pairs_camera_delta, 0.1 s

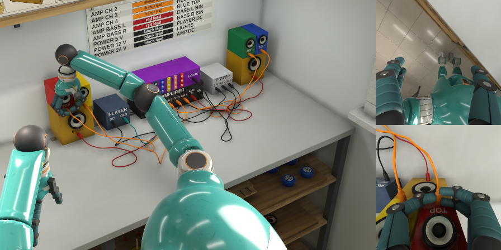R -417 -42 1995, -9 79 60, -79 31 -53, 5, tips 0 -12 130, 12 9 131, -12 10 132. L -350 229 1390, -2 83 56, 28 -53 80, 126, tips 0 75 145, 12 -74 147, -12 -74 147. Base. Camera 1231, 2 -83 -56

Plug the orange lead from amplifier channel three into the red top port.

R: position x=+1 y=+0 z=+1 rotation rx=+0.0 ry=+0.1 rz=+0.0 grip=+5 thumb thumb_x=+0 thumb_y=-4 thumb_z=+0 index index_x=+0 index_y=+3 index_z=+0 middle middle_x=+0 middle_y=+3 middle_z=+0 | L: position x=+0 y=+0 z=+0
